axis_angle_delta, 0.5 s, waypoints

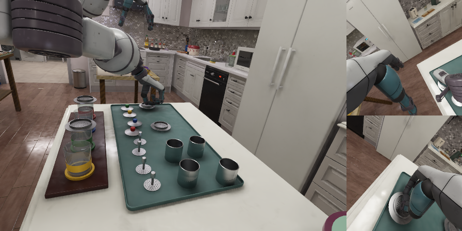R 885 49 17, 1 0 -100, 100 -4 1, 0, tips 24 49 133, 28 67 135, 9 54 89. L 819 189 383, 0 0 -100, -100 0 0, 119, tips 22 14 152, 30 -130 154, 6 -130 154. Camera 607 -798 353, 39 83 -39, 92 -38 11

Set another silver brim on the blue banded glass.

right position: -7.2 -5.1 5.8; rotation: -0.07 0.99 -0.12 0.2; thumb: 0.1 0.8 -0.4; index: 0.1 -0.7 -0.3; middle: 0.0 0.0 -0.8
left position: -0.1 0.0 0.0
